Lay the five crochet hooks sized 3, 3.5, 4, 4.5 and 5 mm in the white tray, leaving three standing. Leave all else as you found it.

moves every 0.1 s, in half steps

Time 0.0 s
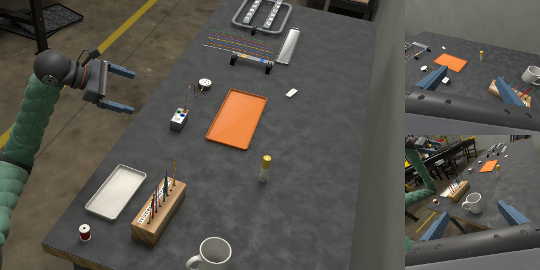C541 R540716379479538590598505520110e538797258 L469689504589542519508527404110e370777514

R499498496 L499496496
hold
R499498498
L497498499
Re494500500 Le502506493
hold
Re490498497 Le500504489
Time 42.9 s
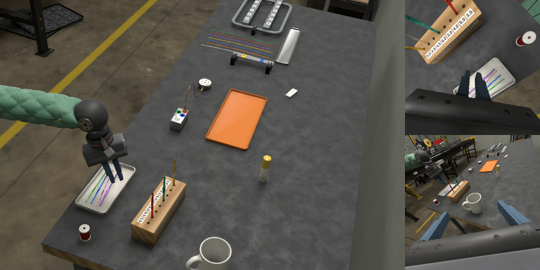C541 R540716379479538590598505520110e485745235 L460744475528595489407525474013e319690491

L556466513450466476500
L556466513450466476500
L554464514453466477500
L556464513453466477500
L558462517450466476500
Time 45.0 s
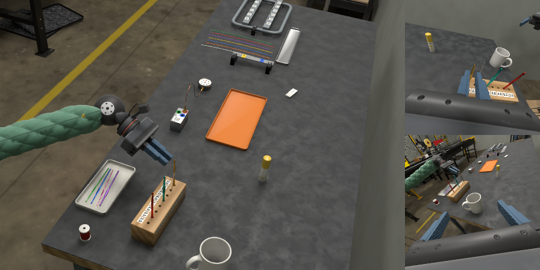C541 R540716379479538590598506520110e485745235 L497731482580543457453499412013e335730465

L525512482
L518508487
L514504491
L506500493
hold
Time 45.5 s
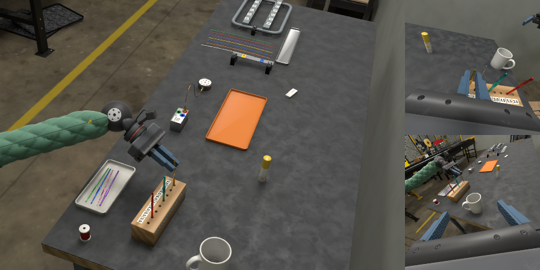C541 R540716379479538590598506520110e485745235 L501733480580543457453499412013e339732466

hold
L499498498500500500487
hold
hold
L499496496
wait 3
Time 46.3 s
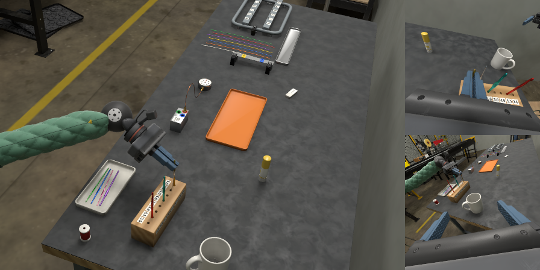C541 R540716379479538590598506520110e485745235 L501733479580543457453499412004e339732466

L497484499
L497466499
L497444499
L499428496
L499426496
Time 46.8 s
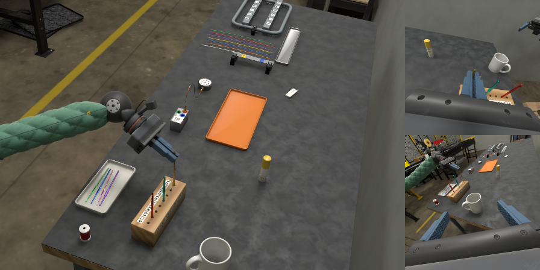C541 R540716379479538590598506520110e485745235 L501724480580543457453499412004e339729470

L496434500502502499500
L486442503510506503500e507474536
L475454507517512506500
L460480507525520510500
L446508505533526513500
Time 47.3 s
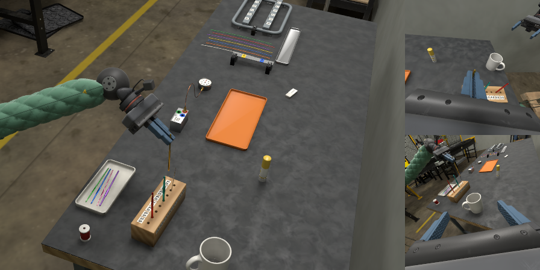C541 R540716379479538590598506520110e485745235 L497710481575549457448505415004e337720480

L439532497541530517500
L437544487546532519500
L438552483548534520500
L439556480549536522500
L437558481551538521500
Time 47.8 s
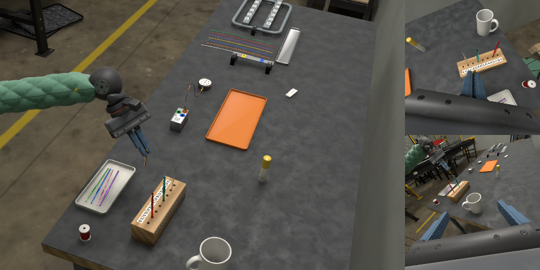C541 R540716379479538590598505520110e485745234 L479723479550579465421526445004e328701490

L440556482551536521500
L440556484551536521500
L440554484549536522500
L440552484549536522500
L443552485550536520500
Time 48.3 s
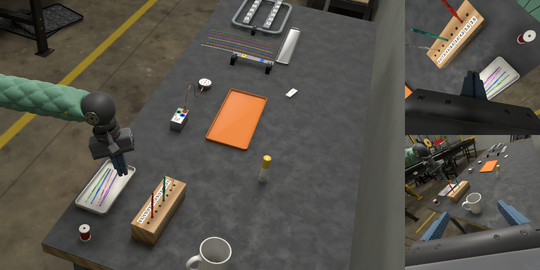C541 R540716379479538590598505520110e485745235 L465738476527596492405526484004e326682500

L448554487550536520500
L453554490548534520500e547454544
L464550494543530518500e549476535
L476544498535526514500e541506517
L485532499526518512500e528522506
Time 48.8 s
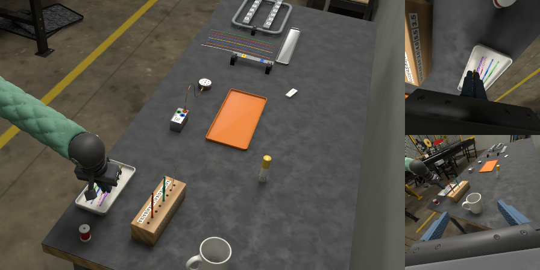C541 R540716379479538590598506520110e485745235 L453753474513595528403507523004e335673509

L491518499515510507500e516526498
L497508497
L499500496502502499500
hold
hold
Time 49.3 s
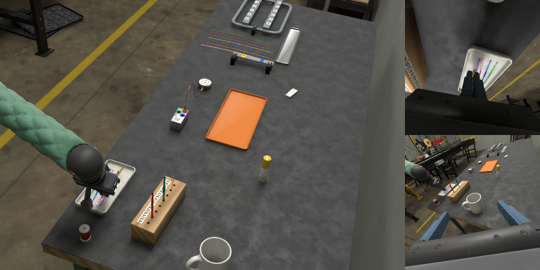C541 R540716379479538590598505520110e485745234 L452757474512592537405500530004e337676509

L500504500
L500512500
L500518500
L499522498
L499520498
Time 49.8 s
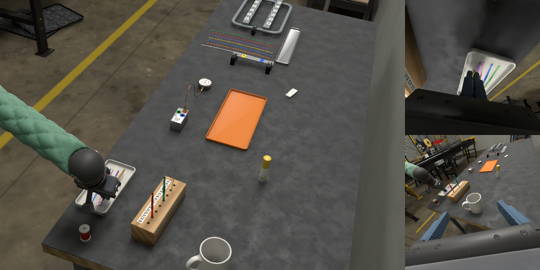C541 R540716379479538590598506520110e485745235 L452762474512592537405500530004e336679507

L499514498500500500510
hold
hold
hold
L499498498
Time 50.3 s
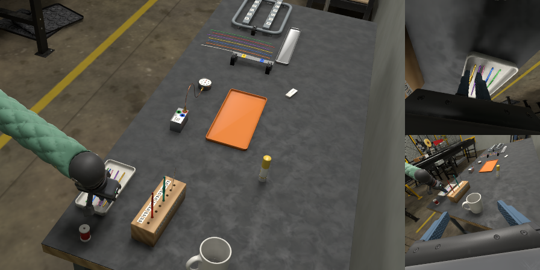C541 R540716379479538590598506520110e485745234 L452764474512592536405500530014e336680507

hold
hold
hold
L499486498
L499472496
L496450495e505474513
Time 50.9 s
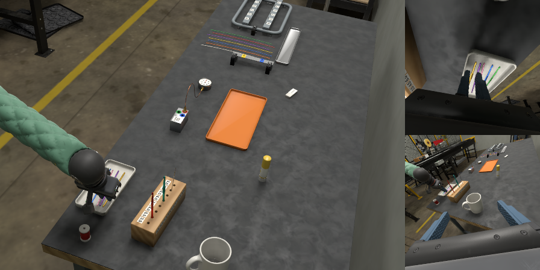C541 R540716379479538590598506520110e485745234 L452761474512592536405500530014e337679508

L493430494502500499540e508456521
L484416487501500502540e509434529
L478414481501500502540e509424531
L481438484500500500540e505444519
L489474493500500500540
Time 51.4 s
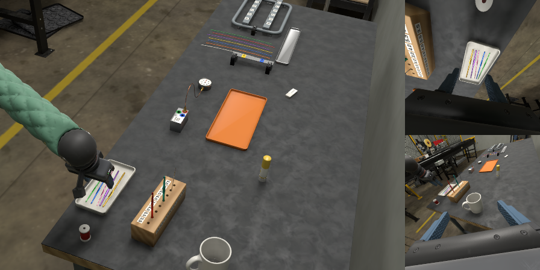C541 R540716379479537590598506520110e485745234 L449743471512592537405500531059e338662514

L496494500500500500540
L497496499500500500529
hold
hold
L499498498
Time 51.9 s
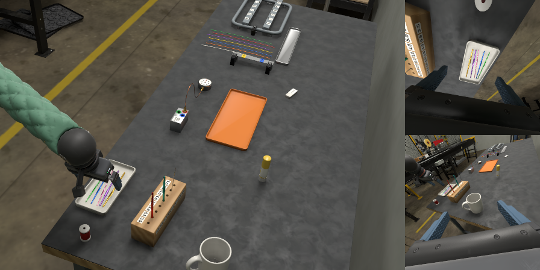C541 R540716379479538590598506520110e485745234 L449742471512592536405500531110e338661514

hold
hold
L497496499
hold
hold
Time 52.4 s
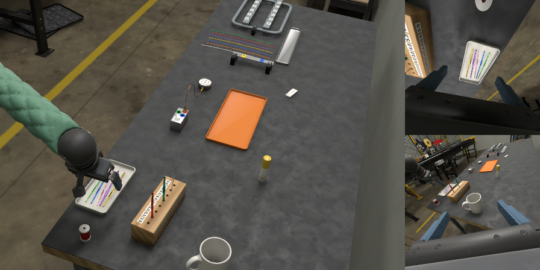C541 R540716379479538590598506520110e485745234 L449742471512592536405500530110e338661514

hold
hold
hold
hold
hold
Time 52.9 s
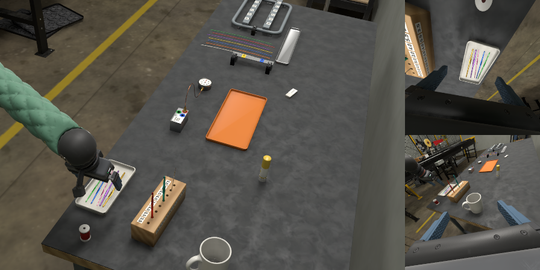C541 R540716379479538590598506520110e485745234 L449742471512592536405500530110e338661514

done
